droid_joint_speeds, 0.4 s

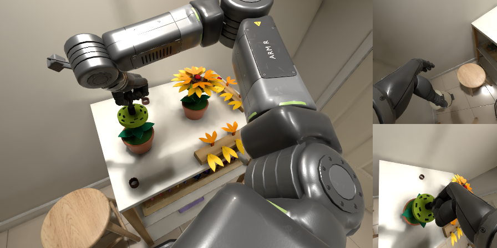R joints 117 42 -109 116 75 -103 127, 452 -237 1005, 0 0 -100, 52 -85 0, 0, tips 21 44 81, 18 48 125, 6 43 75, -10 40 66, -23 39 60. L joints 97 69 -65 125 81 -87 46, 415 260 1095, 0 -1 -100, -99 17 0, 96, tips 15 12 123, 21 -106 124, 4 -106 125, -13 -107 122, -28 -104 102. Torso joints 275. Base. Head -47 46. Camera 73 -58 1363, 44 -51 -75, -73 -69 4

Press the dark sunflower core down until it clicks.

[-0.03, 0.01, -0.01, 0.00, -0.03, 0.02, 0.01, 1.00, 0.000, 0.000, 0.000, 0.000, 0.000, 0.000, 0.000, 0.000, 0.000, 0.000, 0.000, 0.000, 0.000, 0.000, 0.000, 0.00, 0.00, 0.00, 0.00, 0.00, 0.00, 0.00, 0.00, 0.000, 0.000, 0.000, 0.000, 0.000, 0.000, 0.000, 0.000, 0.000, 0.000, 0.000, 0.000, 0.000, 0.000, 0.000, 0.000, 0.000, 0.000, 0.000, 0.00, 0.00]
